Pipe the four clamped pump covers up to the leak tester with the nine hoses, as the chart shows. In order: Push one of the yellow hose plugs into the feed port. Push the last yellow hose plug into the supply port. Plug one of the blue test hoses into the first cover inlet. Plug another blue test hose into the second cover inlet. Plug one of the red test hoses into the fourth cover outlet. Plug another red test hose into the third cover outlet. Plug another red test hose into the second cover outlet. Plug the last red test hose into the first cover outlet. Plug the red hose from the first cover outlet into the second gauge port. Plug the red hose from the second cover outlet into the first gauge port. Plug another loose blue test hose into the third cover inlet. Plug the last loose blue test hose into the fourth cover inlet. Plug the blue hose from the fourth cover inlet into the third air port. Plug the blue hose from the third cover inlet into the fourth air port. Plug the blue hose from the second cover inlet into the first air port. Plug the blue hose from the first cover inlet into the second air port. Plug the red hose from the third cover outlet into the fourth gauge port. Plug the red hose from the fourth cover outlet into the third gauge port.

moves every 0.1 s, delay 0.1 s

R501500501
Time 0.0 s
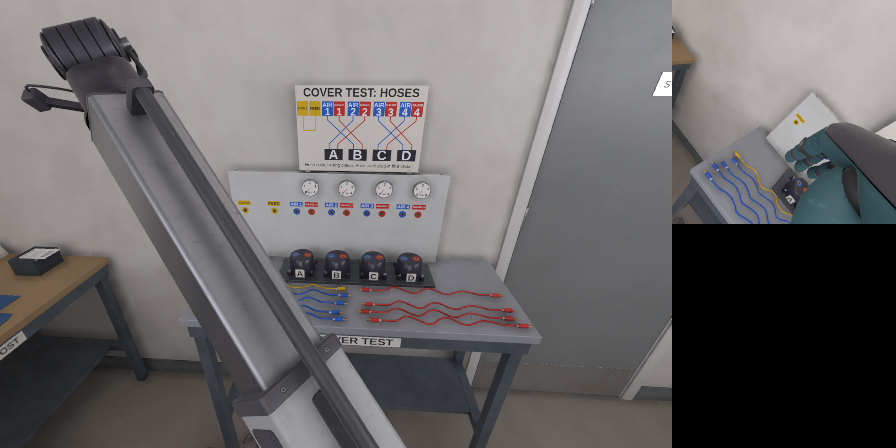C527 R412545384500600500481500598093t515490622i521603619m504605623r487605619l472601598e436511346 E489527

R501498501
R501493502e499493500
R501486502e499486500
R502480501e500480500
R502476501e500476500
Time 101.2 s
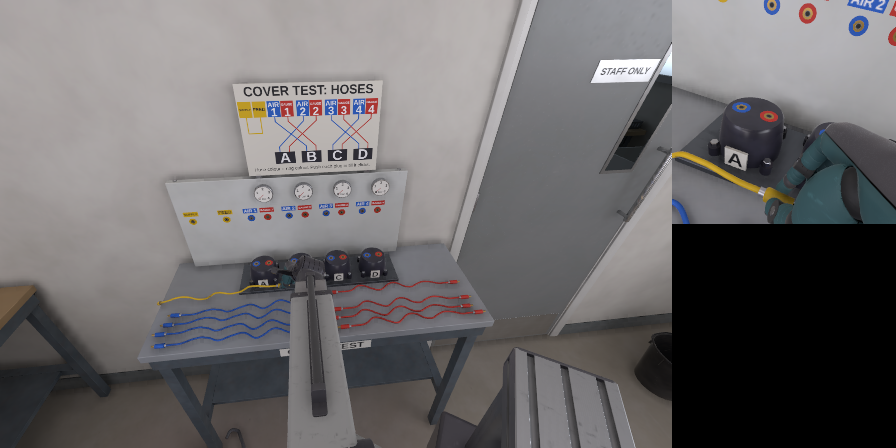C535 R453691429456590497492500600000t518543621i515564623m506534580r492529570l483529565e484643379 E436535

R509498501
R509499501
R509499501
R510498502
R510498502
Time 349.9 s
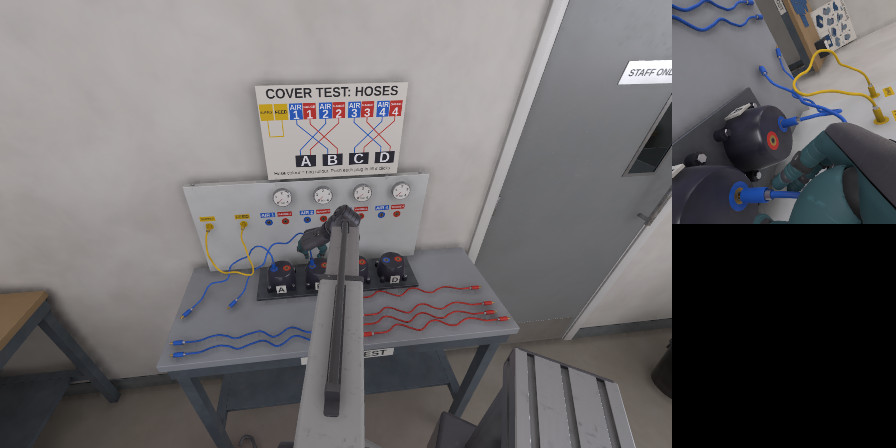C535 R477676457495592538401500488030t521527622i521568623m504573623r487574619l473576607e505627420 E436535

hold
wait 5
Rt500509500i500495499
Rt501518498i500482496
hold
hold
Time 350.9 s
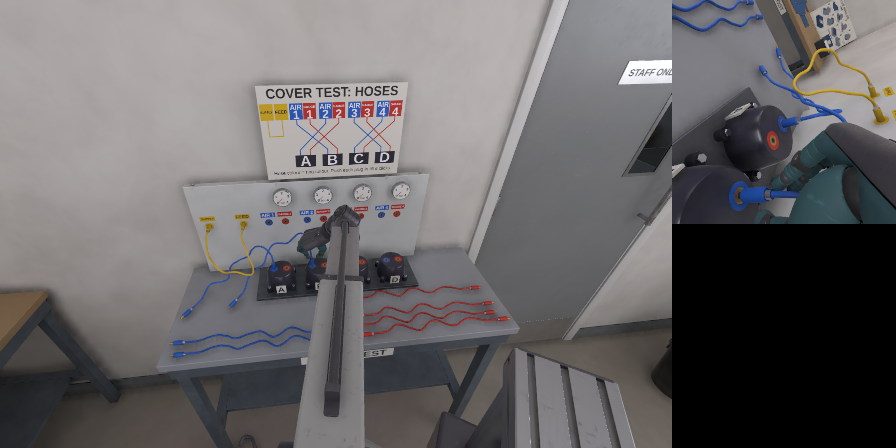C535 R477676457495592538401500488020t521533622i521563623m504573623r487574619l473576607e505627420 E436535

hold
hold
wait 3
R498502499
R498504499
R497506498
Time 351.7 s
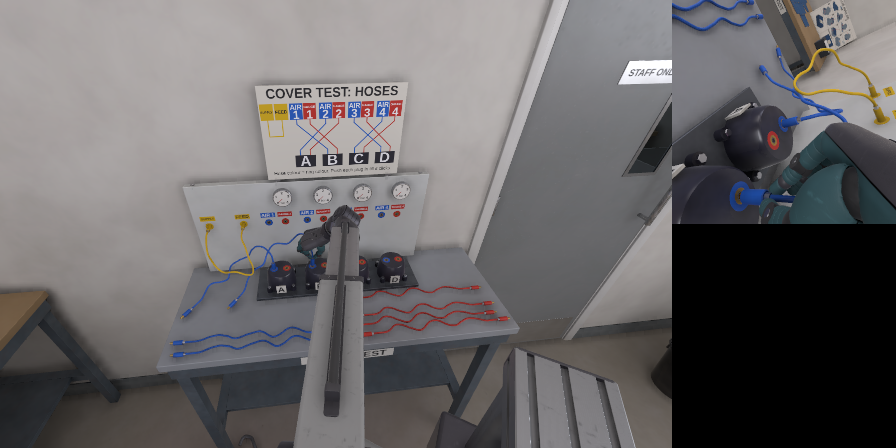C535 R477677457495592538401500488011t522540622i522558622m504573623r487574619l473576607e505628420 E436535

R497507498t500505498i499486495
R498509499t500509496i498482493
R499510500t500514494
R499511501t501518492
R499511501t504523489
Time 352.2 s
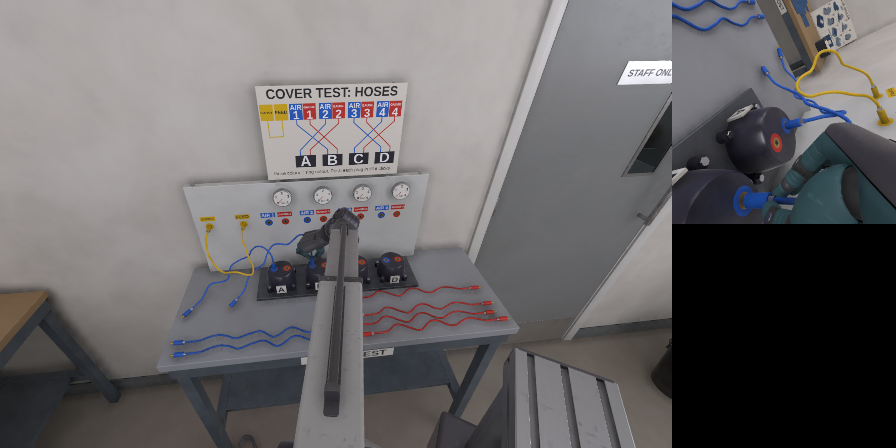C535 R476678457495592538401500488011t519539621i517557621m504573623r487574619l473576607e504629420 E436535

R499511501t507527486
Rt509527486
R500511502
hold
hold
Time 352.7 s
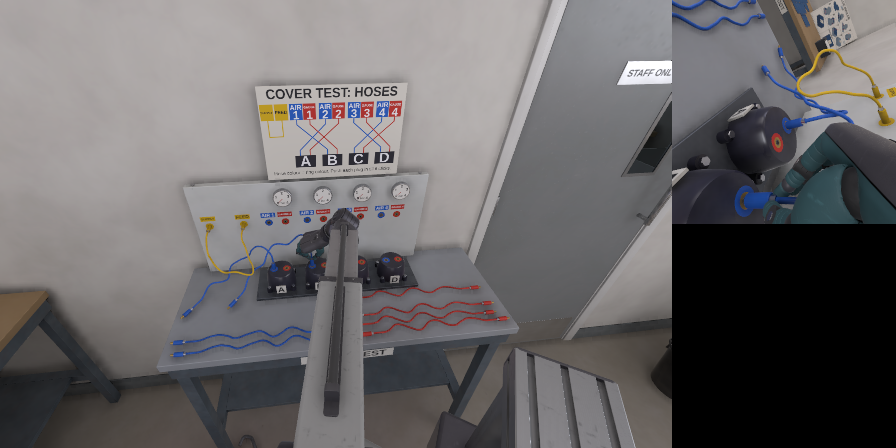C535 R476679457495592539401500488010t518540621i517557621m504573623r487574619l473576607e504630420 E436535

hold
R499512501
hold
R500513501
R500513501
hold
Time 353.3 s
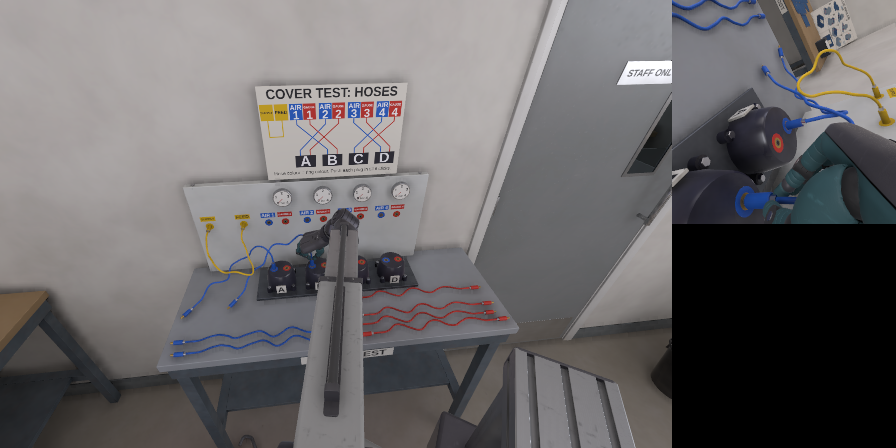C535 R476679457495592538401500488010t519540621i517557621m504573623r487574619l473576607e504630420 E436535

R499511502t512526486
Rt514526486
Rt516526486
Rt518526485
Rt520526485
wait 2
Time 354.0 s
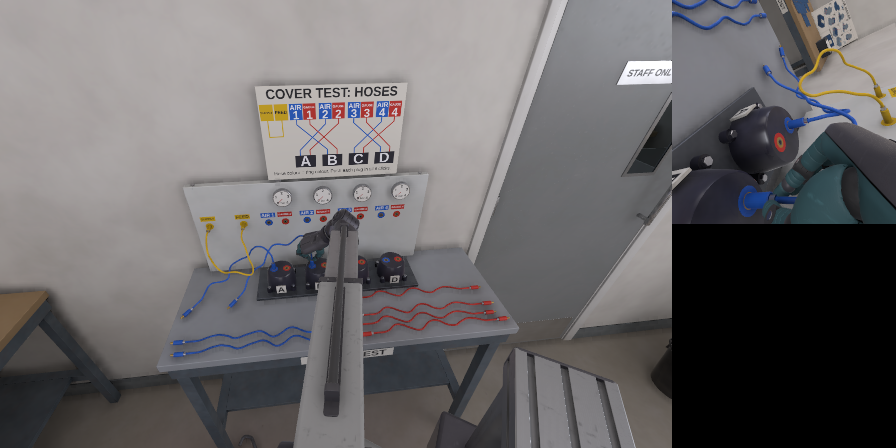C535 R476679457495592539401500488009t520541621i517557621m504573623r487574619l473576607e504630420 E436535

Rt509524487
hold
hold
R497510500499500500500t509523487
R497510501
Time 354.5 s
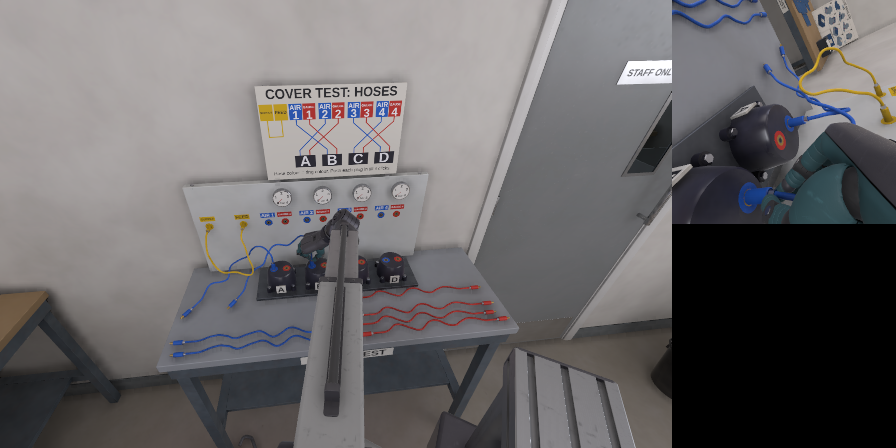C535 R477679457496592539401500488007t523543620i517557621m504573623r487574619l473576607e504630420 E436535

R496511501t510523487
R496511501
hold
hold
hold
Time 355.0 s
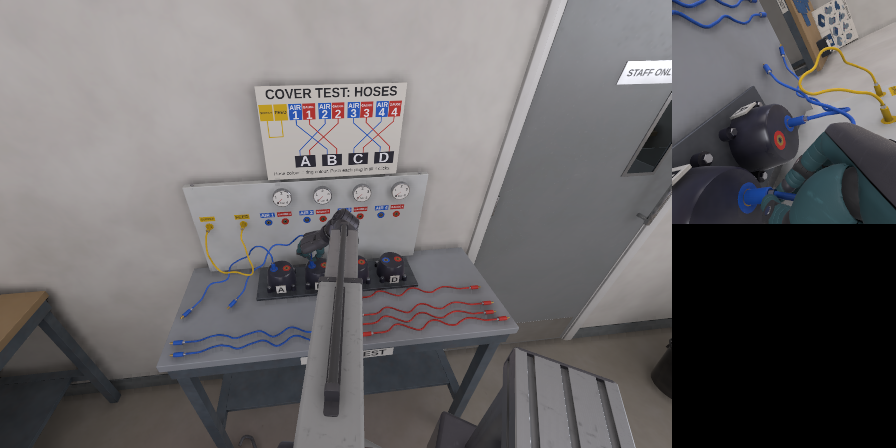C535 R476679458496592538401500488007t523543620i517557621m504573623r487574619l473576607e504630421 E436535

Rt502488501i499510501
Rt504476500
R497510501t506478498
Rt506484498i499510500
Rt498491501i501505500
Rt494501504i503502501
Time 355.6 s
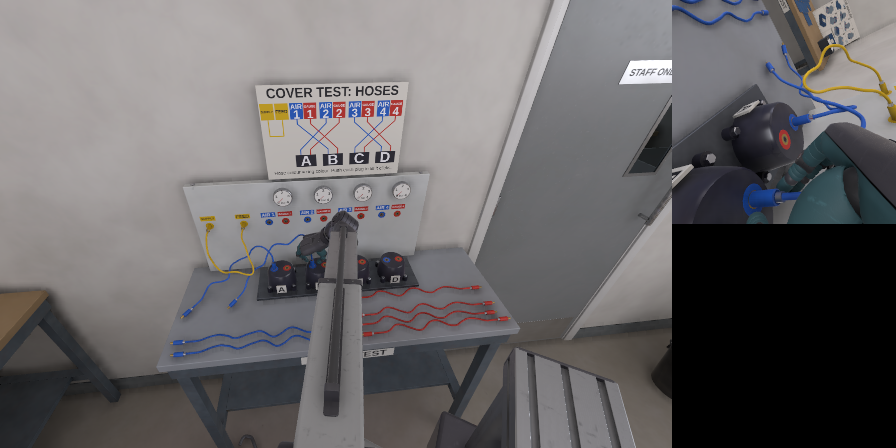C535 R476682457496593538401500488034t528522618i516567622m504574623r487574619l473576607e504632420 E436535

Rt493506503i504499501
Rt496508502i504498501
hold
hold
hold
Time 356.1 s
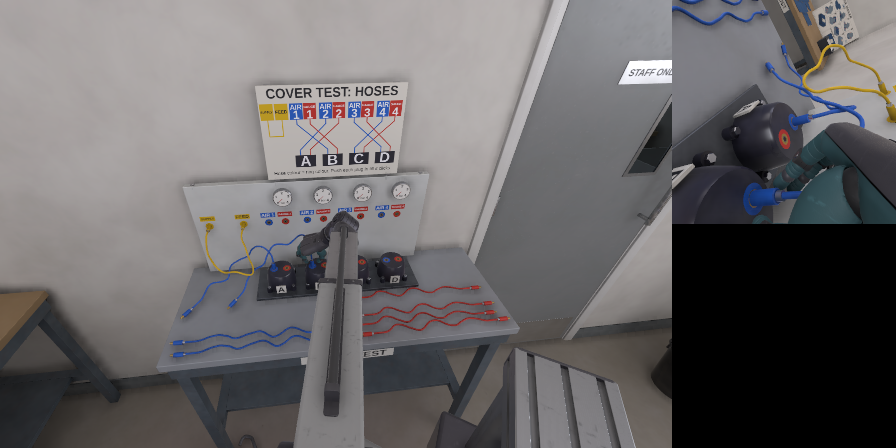C535 R476682457495592538401500488031t522525622i520568623m504574623r487574619l473576607e504632420 E436535

hold
R500493493501500500500
R501486484503500500500
R502482473508500501500
R502482467513500502500
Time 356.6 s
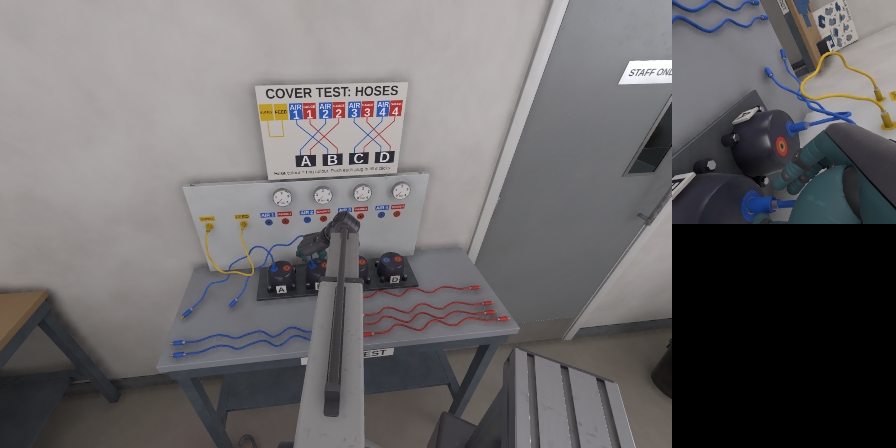C535 R477678453495591541401500488030t522526622i521568623m504574623r487574619l473576607e505630416 E436535

R503483465515500502500
R502486469513500501500
R501492481508500500500
R500497494503500500500
hold
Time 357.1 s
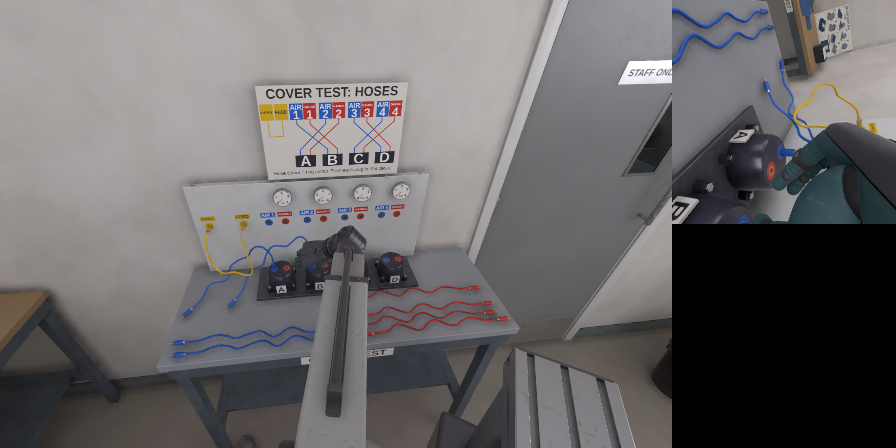C535 R478671440493581559401500489030t522526622i521568623m504574623r487574619l473576607e506627392 E436535

hold
hold
hold
R500496494497504502500t493502500i494502500m502465470r503463474l505474494
R503492489494509505500i494500500m502462464r504457459l509458474
R510493488491514508500i495499500r504465461l509461463
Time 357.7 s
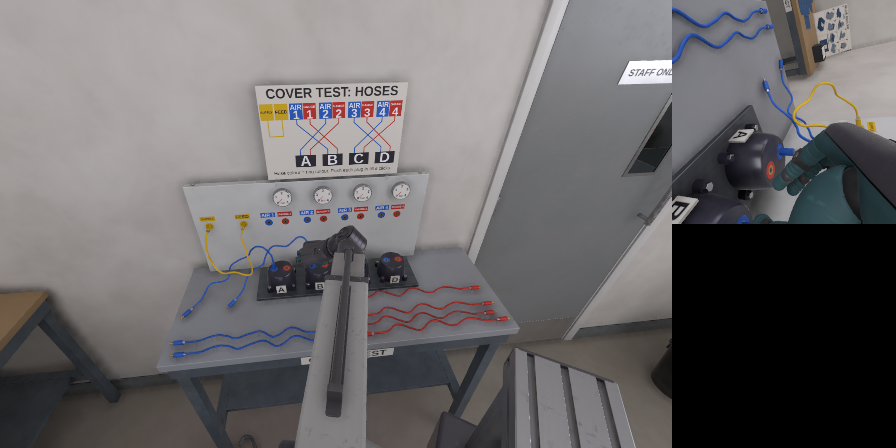C535 R478671440493581559401500489029t522526622i521568623m504573622r487573619l473576607e507626391 E436535

R518497490489518510500t499506498i500495499
R527502494486522511500t500501500i500498500r500499494l502495483
R533507497484524512500m500500499r500500499
R536509500484525513500
R536509500484524513500t500499500
